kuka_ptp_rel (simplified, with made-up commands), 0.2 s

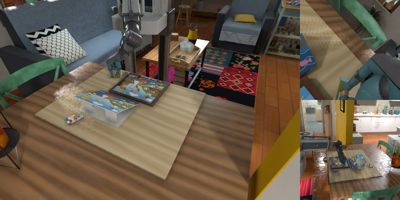R joints -28 77 31 -36 -90 114, 532 118 85, 1 -1 -100, 16 -99 1, 0, tips 15 39 123, 19 62 122, 6 37 87, -9 31 78, -19 32 70. Torso joints 702. Base. Camera 1255 635 596, -72 -30 -63, -39 92 0

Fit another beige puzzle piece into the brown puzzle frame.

PTP_REL {A1 -5.06, A2 -0.08, A3 1.2, A4 -1.62, A5 4.37, A6 -6.25}
